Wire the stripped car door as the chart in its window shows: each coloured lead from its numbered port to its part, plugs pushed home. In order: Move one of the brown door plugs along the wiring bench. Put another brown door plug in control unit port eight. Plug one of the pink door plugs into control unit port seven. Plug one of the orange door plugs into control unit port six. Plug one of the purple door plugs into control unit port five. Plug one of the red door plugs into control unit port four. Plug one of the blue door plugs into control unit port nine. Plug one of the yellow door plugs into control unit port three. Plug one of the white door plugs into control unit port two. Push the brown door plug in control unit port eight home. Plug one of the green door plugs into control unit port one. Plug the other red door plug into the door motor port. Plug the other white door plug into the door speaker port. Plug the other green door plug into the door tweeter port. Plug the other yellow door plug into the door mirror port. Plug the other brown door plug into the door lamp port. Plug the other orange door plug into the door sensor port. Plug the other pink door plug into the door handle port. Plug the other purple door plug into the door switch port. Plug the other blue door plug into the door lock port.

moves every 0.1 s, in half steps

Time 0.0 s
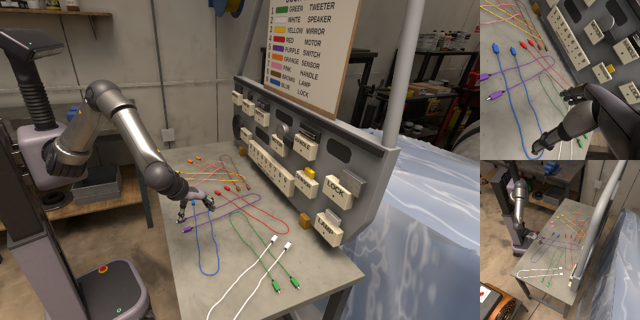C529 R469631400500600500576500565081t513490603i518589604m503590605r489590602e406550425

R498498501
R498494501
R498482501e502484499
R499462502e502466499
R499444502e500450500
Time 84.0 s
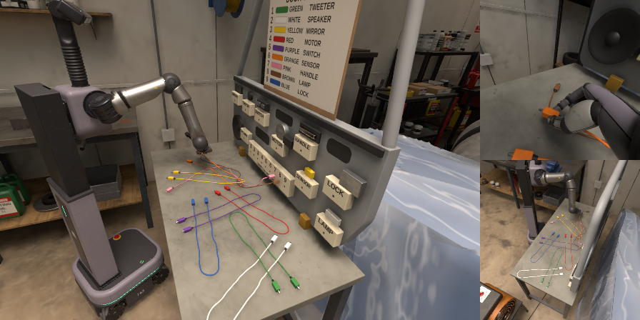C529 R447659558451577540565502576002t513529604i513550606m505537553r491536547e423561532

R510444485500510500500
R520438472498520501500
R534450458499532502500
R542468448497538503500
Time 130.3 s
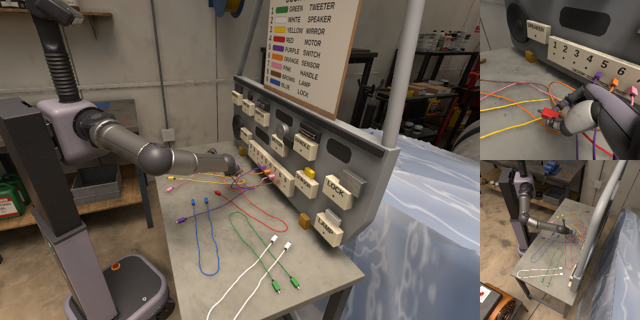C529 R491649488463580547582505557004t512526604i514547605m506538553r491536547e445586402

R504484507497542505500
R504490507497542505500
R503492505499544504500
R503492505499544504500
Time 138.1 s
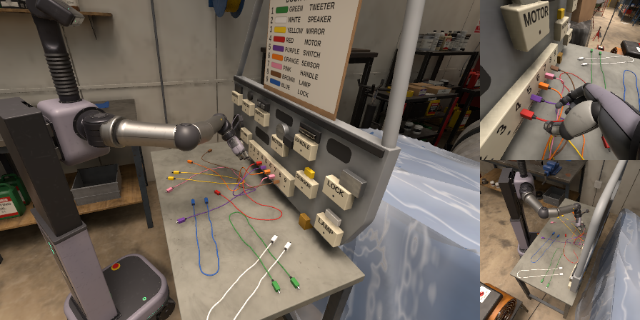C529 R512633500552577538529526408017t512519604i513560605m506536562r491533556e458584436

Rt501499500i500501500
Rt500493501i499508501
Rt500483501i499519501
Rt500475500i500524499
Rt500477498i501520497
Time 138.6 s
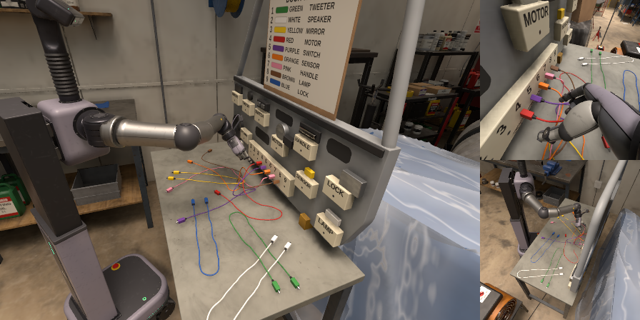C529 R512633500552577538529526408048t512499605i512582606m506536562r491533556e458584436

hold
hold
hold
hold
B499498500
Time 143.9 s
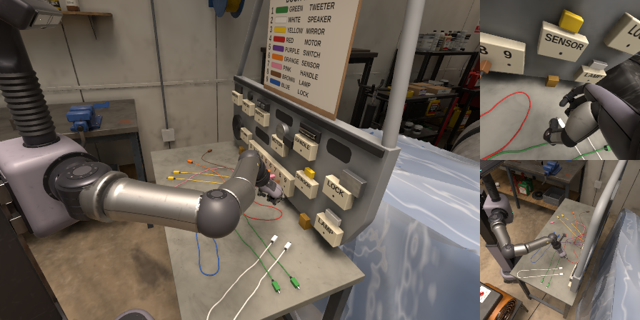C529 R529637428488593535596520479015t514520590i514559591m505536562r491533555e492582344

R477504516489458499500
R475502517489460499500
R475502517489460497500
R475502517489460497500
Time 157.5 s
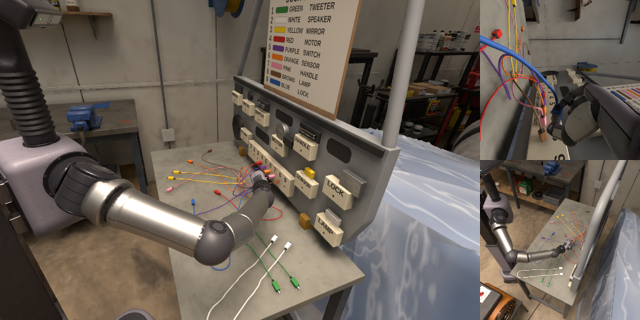C529 R526640455539562568458447573004t514527591i516549592m505538552r491536547e489603345

R562534500512530505500
R562530508507522502500
R560524517504514501500
R553516519
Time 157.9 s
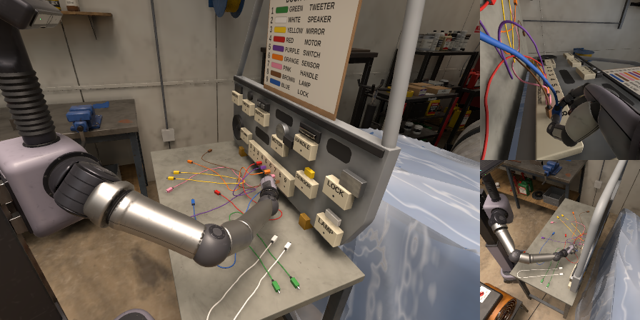C529 R537645456546560565468443576004t514527591i516549592m505538552r491536547e487610350

R540510518
R524506512t505523484
R510502506500500500500
hold
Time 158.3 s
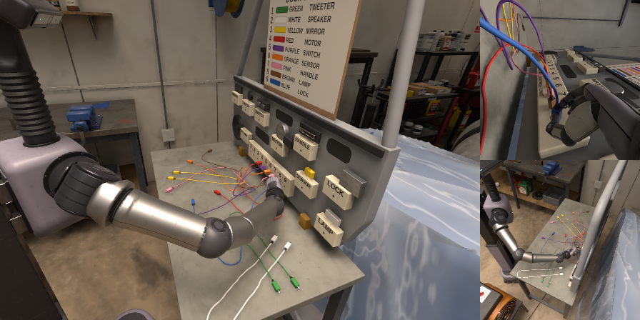C529 R542646458546560565469443576004t516527591i516549592m505538552r491536547e487611356

hold
hold
R502498501501500498500
R505498503503498495500
R507498504502496493500
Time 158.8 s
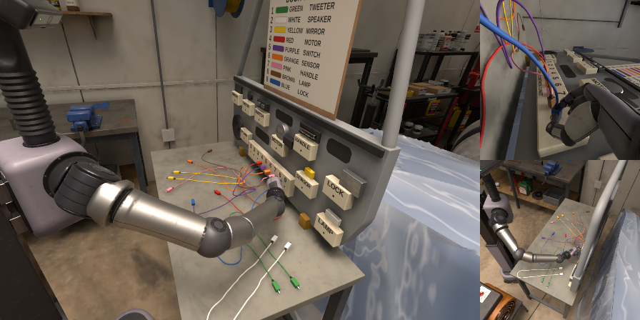C529 R542646458547559566467442575004t516527591i516549592m505538552r491536547e487611357

R507498504502496493500
R507498504
R507498504
R507498504
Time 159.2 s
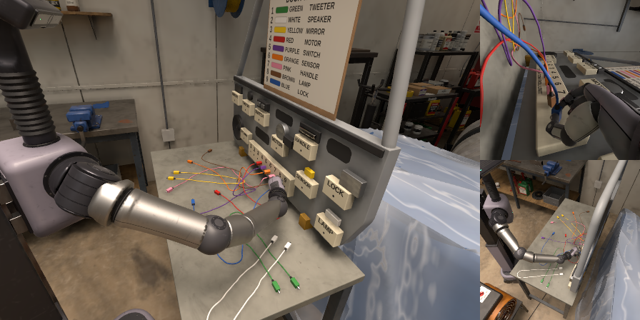C529 R544646459547557567465443574004t516527591i516549592m505538552r491536547e487612359

R507498504
R507498502
R507498502
hold
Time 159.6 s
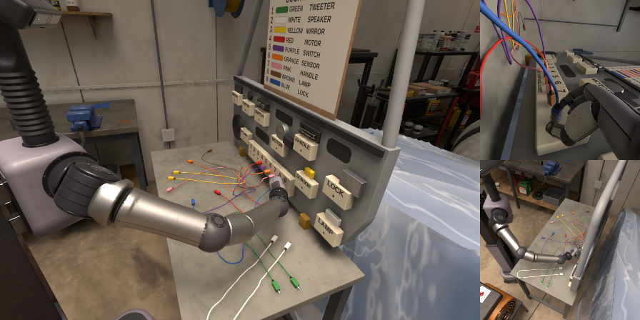C529 R545646460547557567465443574004t517527591i516549592m505538552r491536547e487612361

hold
Rt502523484
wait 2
R509500504
R514500507
R519502508
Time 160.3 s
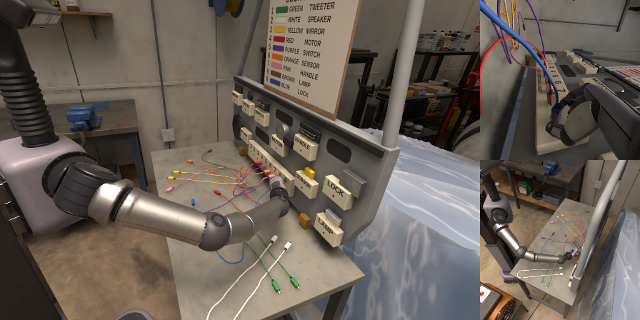C529 R545646460547557567465443574004t517527591i516549592m505538552r491536547e487612362

R521502509
R525504508t501522485
R527504509
hold
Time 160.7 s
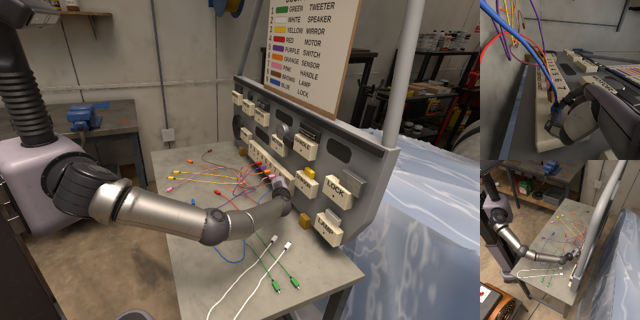C529 R547646460547557567464442574004t519527590i516549592m505538552r491536547e486612366

hold
hold
hold
R507500502t499517490i503483489
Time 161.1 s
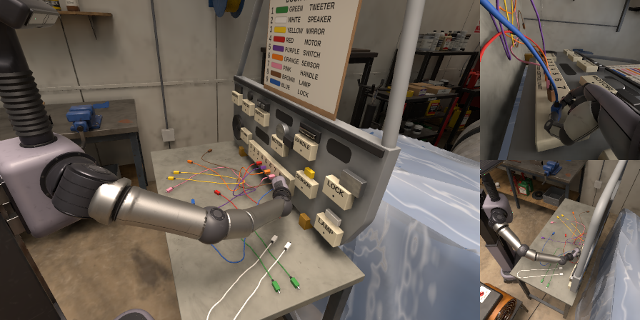C529 R547646460547557567464443574004t519527590i516549592m505538552r491536547e486612367

R500496500t499506497i501494497
R497492495t500499500i500501500
R491484488t500498500i500502500
R477470475t500496500i500504500
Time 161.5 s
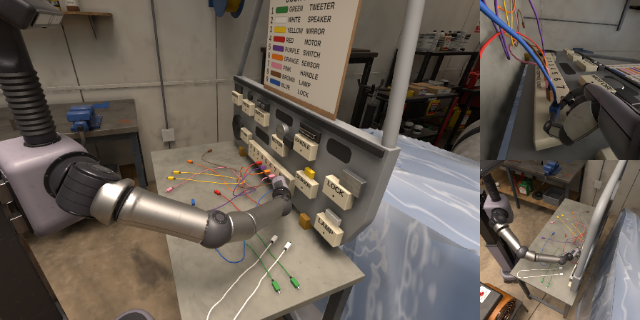C529 R547645460547558567465443574007t519525590i516551592m505538552r491536547e487611363

R462456465t500496500i500504500
R444452459t497492501i498508500m500499504r500499504
R436454463t496496500m500499505
R441464472m500500505r500499504
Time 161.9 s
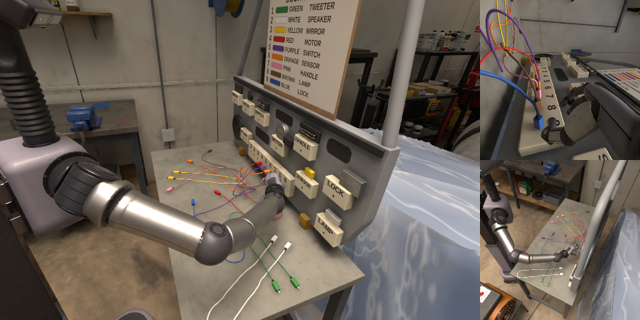C529 R539638453548557567465443574016t516519591i514558592m505537556r491535550e488608349

R456474483t498501500m500500505r500499504
R473486491t498501500m500500504r500499504
Rm500499504r500499504
hold
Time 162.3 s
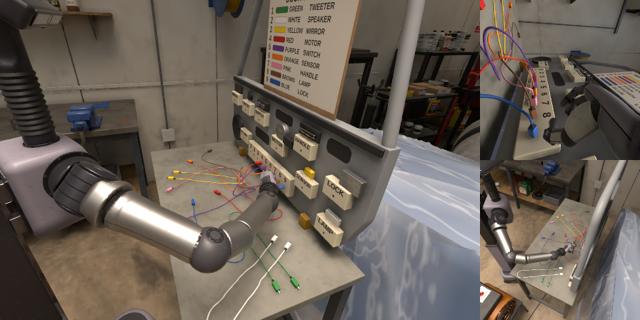C529 R534635451547557567465443574016t514520590i514559592m505536562r491534555e487606343

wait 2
Rt500498503i499503504
Rt500490510i498512511
Rt501479513i498523512
Rt501474509i500522507
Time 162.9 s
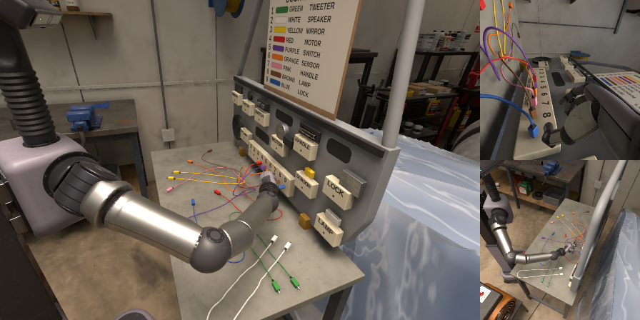C529 R534635451547557567465443574032t514510600i512573603m505536562r491534556e487606343

Rt500481503i501516500
Rt498491500i501507499
Rt498496499
hold
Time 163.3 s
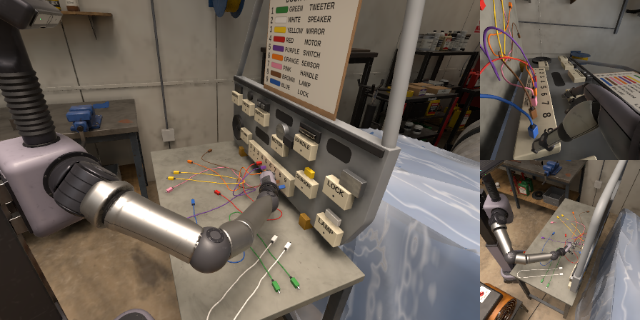C529 R534635451547557567465443574060t513491604i513589604m505536562r491534556e487606343

hold
B501501500
B503505500
B506512500
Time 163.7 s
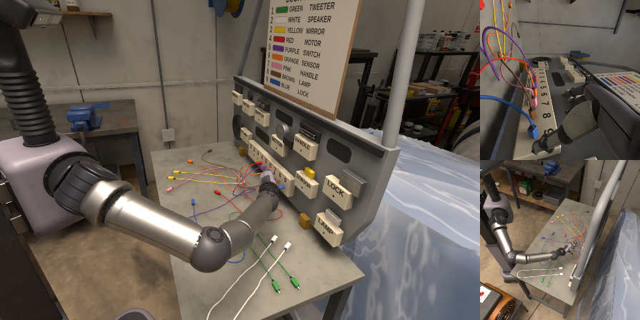C529 R534635452547557567465442574060t513490603i513589604m505536562r491534556e487606344

B510519500
B514526500
B517532500
B520538500
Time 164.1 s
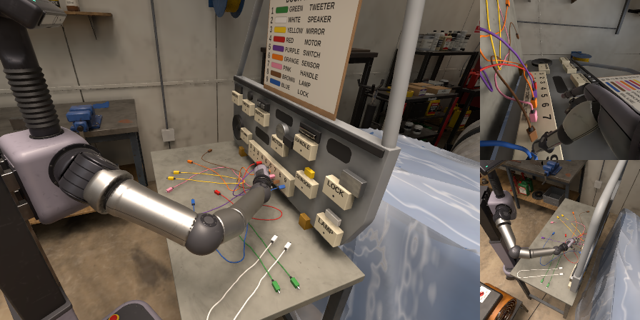C529 R529635464547557567465443574060t513490603i513589604m505536562r491534556e482606354

B523543500
B526548500
B529553501
B531557501
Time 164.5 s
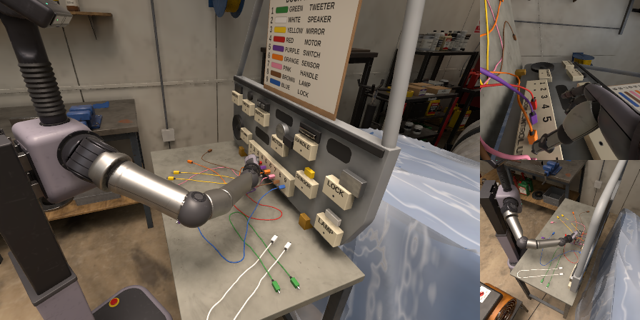C529 R520635486547557567465443574060t513490603i513589604m505536562r491534556e474606375

B533560500
B534562500
B535564500
B535566501
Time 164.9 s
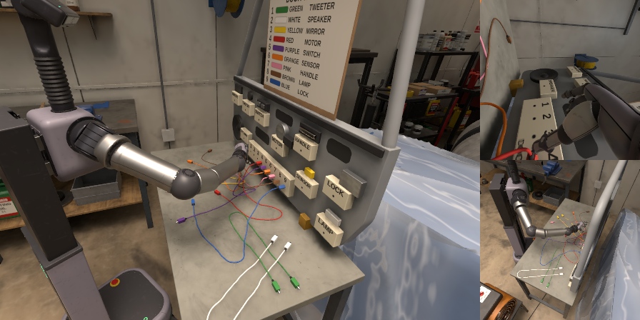C529 R508635514547557567465443574060t513490603i513589604m505536562r491534556e462606402

B535567501
B536566500
B536565500
B534564500
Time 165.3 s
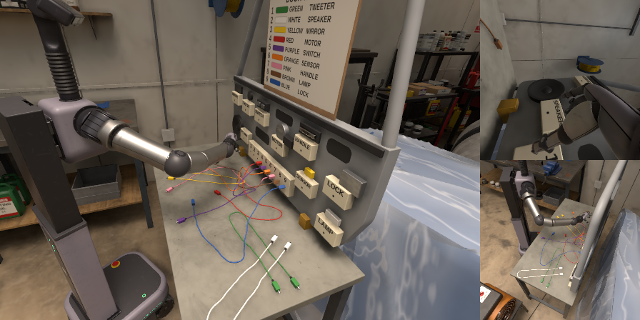C529 R496635543547557567465443574060t513490603i513589604m505536562r491534556e450606430

B533562501
B531558500
B530554500
B527550500
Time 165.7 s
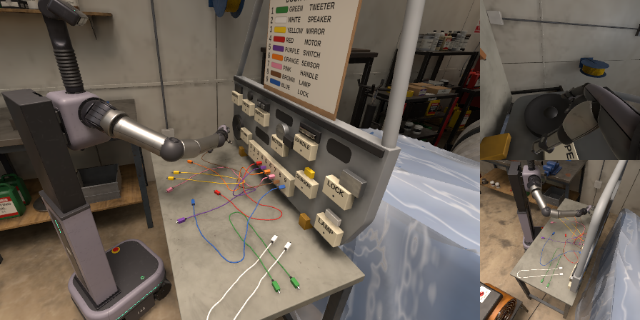C529 R485635568547558567465443574060t513490603i513589604m505536562r491534556e439606456

B525546501
B522541500
B519535500
B515529500
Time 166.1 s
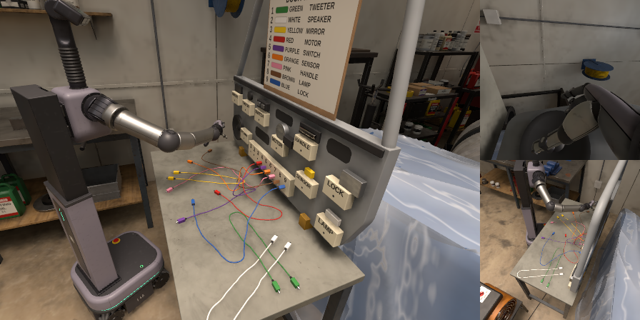C529 R477635585547558567465443574060t513490603i513589604m505536562r491534556e431606474

B512522500
B508515500
B505508500
hold
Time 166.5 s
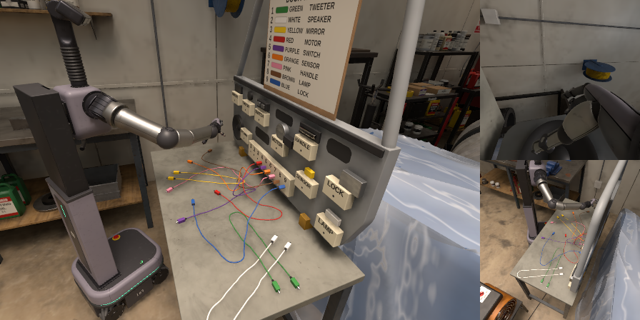C529 R475635591547558567465443574060t513490603i513589604m505536562r491534556e428606482

hold
hold
hold
hold
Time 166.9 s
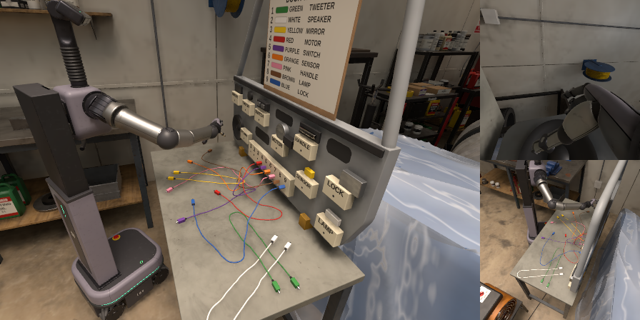C529 R475635590547557567465443574060t513490603i513589604m505536562r491534556e428606482

hold
hold
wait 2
R491500490497498503500t500513502i500487502
R486502477491498506500t500517502i500483502
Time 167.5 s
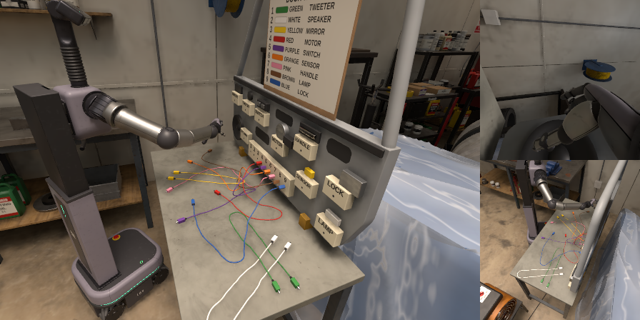C529 R474636590546558567465443574050t513496604i513581605m505536562r491534556e428605482

R474504455483494513500t500515501i500486501
R465506439476494519500t500510500i500490500
R458508426474492526500t500511500i500490500
R454512421470492529500t500512500i500490500
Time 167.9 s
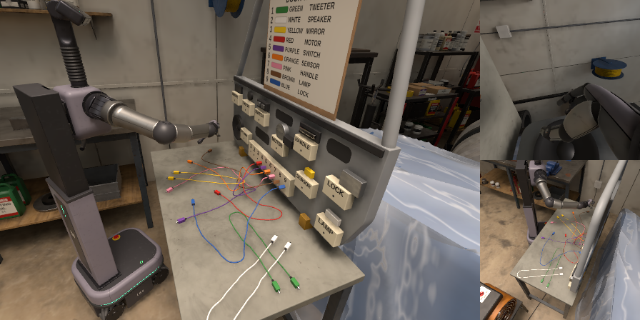C529 R469637580537571560468449580027t513512605i513566606m505536562r491534556e429596474

R453514417471494530500t500504499i500497499
R455514417469494531500t501517496i502483496m500500498r500500498
R455514417469496533500t500503500i500497500m499500500r501500500
R454514419472496534500t501512497i502487497m500500499r500500499
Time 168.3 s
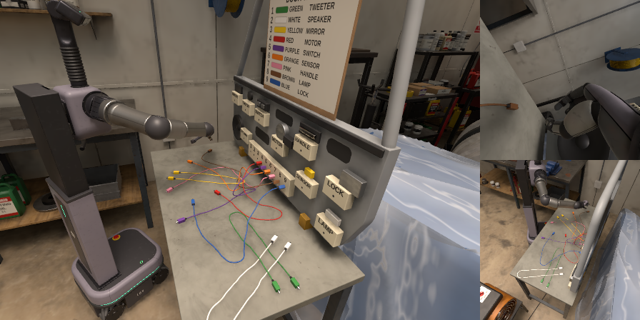C529 R461640565521585547473458587011t513523604i513556605m505536561r492534555e426588465

R454514419472498536500t499495501i499505501m500500501r500500501
R454514419472498536500
R453514415471498539500
R452516413471500541500
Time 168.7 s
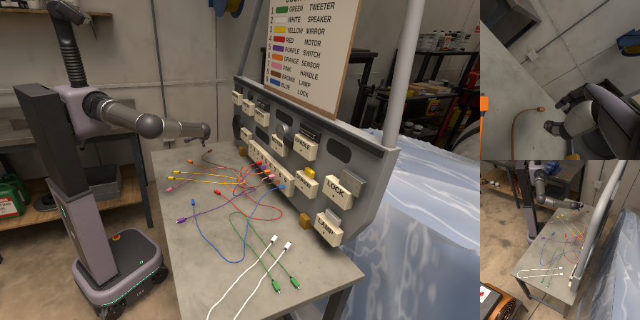C529 R452643551501594533481468593016t512519604i513559605m505536562r492534556e422584458

R453516415473500540500
R454514419475502540500
R457514422477502539500
R459514424477504539500
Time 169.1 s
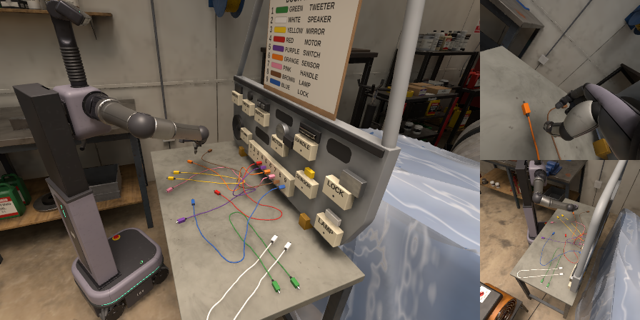C529 R444646537480596520488477597017t512519604i513560605m505536562r492534556e417581452

R460516426479504539500e483482482
R460516426479506539500e483482484
R460516426481506538500e483482484
R460516426481508538500e484482486
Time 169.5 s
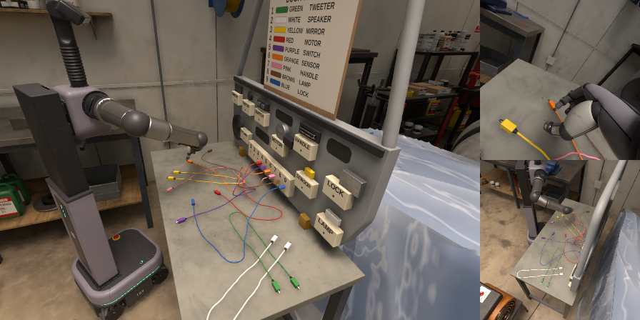C529 R437649524459591511496487599017t512519604i513560605m505536562r492534556e414578449

R460514428484508540500e486488487
R460516428484510540500e489488490
R461524430485510539500
R464536435486510535500
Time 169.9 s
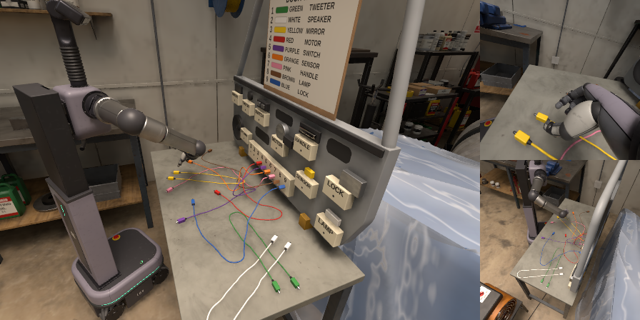C529 R430652511440580506503495600017t512519604i513560605m505536562r492534556e412576447

R473550451488508526500
R482562470492504517500
R490558486496502509500
R495548495
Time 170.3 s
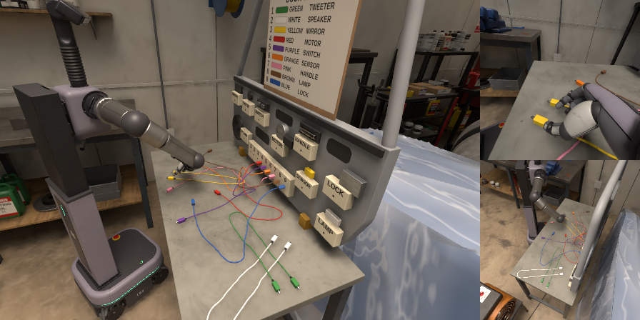C529 R427661506432573505507500600017t512519604i513560605m505536562r492534556e414578449

R498528499
hold
hold
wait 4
R501498504
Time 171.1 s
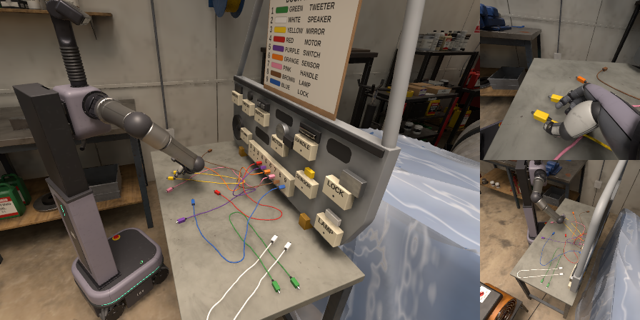C529 R426663505432573505507500600017t512519604i513560605m505536562r492534556e415580450

hold
hold
hold
hold
R488504503499500496500
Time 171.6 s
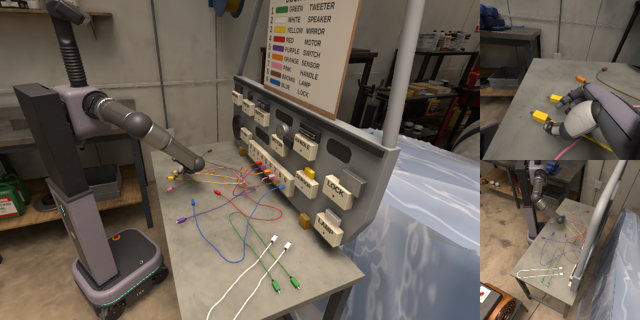C529 R427663506432574505507500600017t512519604i513560605m505536562r492534556e415580450

R480512503498500492500
R472522503496500491500
R469526502496500491500
R476524502496498493500
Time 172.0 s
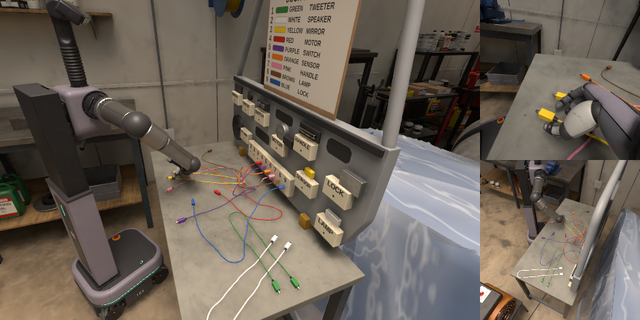C529 R423667506436577503507501600017t512519604i513560605m505536562r492534556e415580449

R484518502
hold
hold
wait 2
Rt501505500i500496500
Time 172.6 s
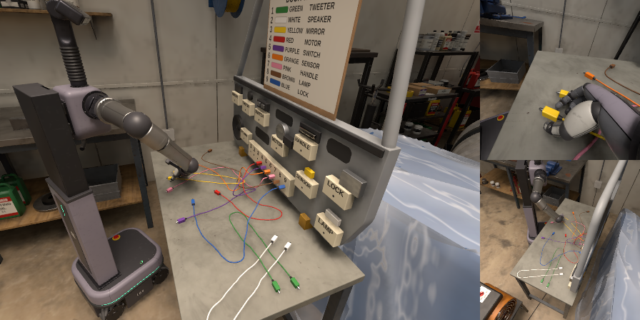C529 R421669506437578502506502600017t512519604i513560605m505536562r492534556e415580450

hold
Rt500504500i500496500
Rt500503500i500496500
Rt500503500i500496500
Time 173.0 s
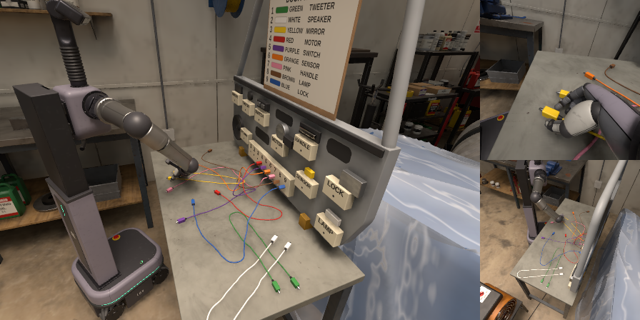C529 R421669506437578502506502600010t513523604i513555605m505536562r492534556e415580450

Rt500503500i500496500
Rt500503500i500496500
Rt499503500i500496500
Rt500504500i501496500
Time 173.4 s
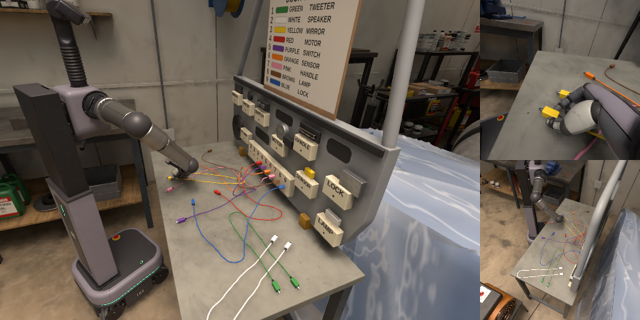C529 R421669506437578502506502600005t513526604i513551606m505536562r492534556e415580450

Rt500503499i500496499
Rt501510497i502490496m500500498r500500498
Rt502517494i503483493m500500497
R498494501t502518493i503483493r500500497
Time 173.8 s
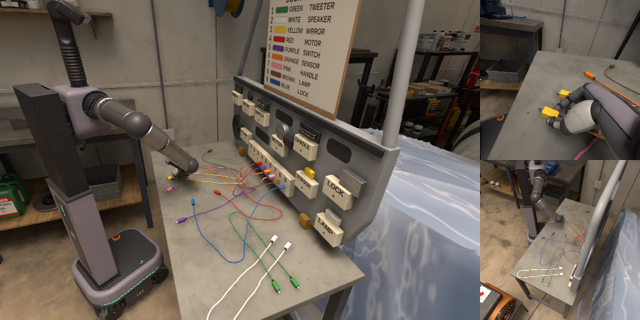C529 R421669506437578502506502600003t513528604i514549605m505537560r492534554e415580450

R498486501t502519493i503483493m500500497
R498470501t502518493r500500498
R499454502m500500497r500500498
R499448502i499482492r500500498
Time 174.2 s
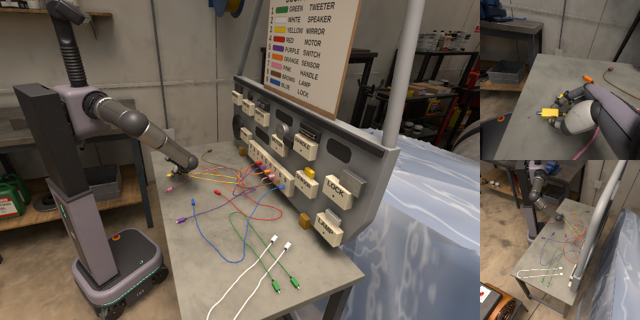C529 R421664506437578502506502600000t510530603i519549605m505537557r492534551e413578448

R499454502t506516494m500500497r500500498
R499468502
Ri503483493m500500498r500501498
hold
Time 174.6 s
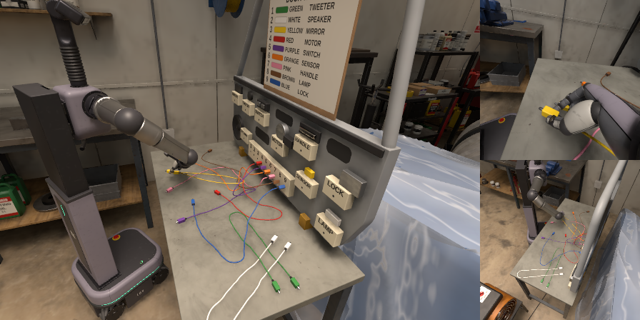C529 R421659506437578502506502600002t514528604i513549605m505537554r492534549e410575446

R500498500
Rm500501499r500501499
hold
R499496502
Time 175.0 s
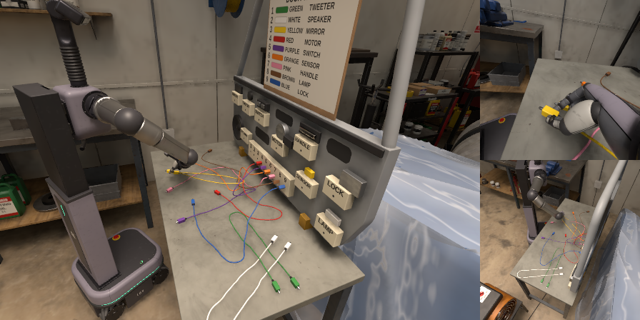C529 R421659506437578502506502600003t515528604i513549605m505538553r492536548e410575446

R501484502
R501468502500502500500
R509452502500508500500
R515442502500516500500e476470486
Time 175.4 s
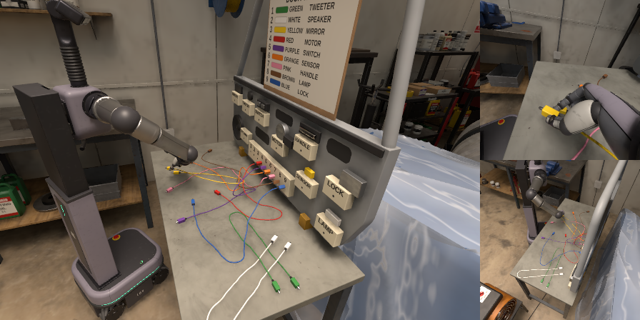C529 R422654506437578504508502600003t515528604i513549605m505538553r492536548e408574444

R527452501500528500500t500518494r500501499
R535468499500536500500
R543484499502540499500
R546490500502542499500
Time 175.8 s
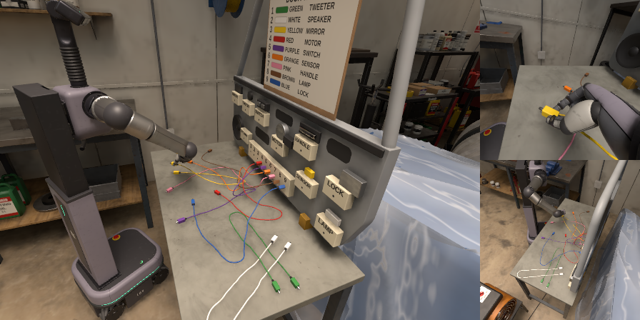C529 R428648506439578516528502596003t514528604i513549605m505538553r492537547e404570442

R546494500500542500500
R544494503500542500500
R544496501500542500500
R546496500500544500500
